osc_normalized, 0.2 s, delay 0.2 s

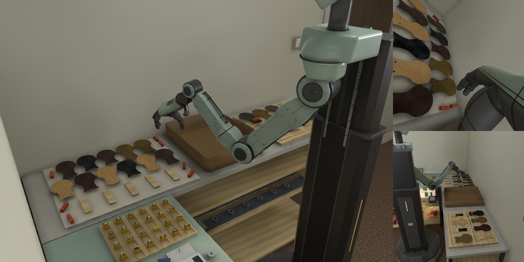R 313 -626 161, -23 -27 -94, 71 -71 3, 100, tips 19 -3 148, 31 116 150, 8 115 150, -13 49 80. Base. Camera 996 680 879, -48 -75 -45, -84 55 -2

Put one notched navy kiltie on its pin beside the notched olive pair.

[0.000, 0.000, 0.000, 0.000, 0.000, 0.000, -0.73, 0.000, 0.000, 0.000, 0.000, 0.000, 0.000, 0.000, 0.000, 0.000, 0.000, 0.000, 0.000, 0.263, 0.000, 0.002]
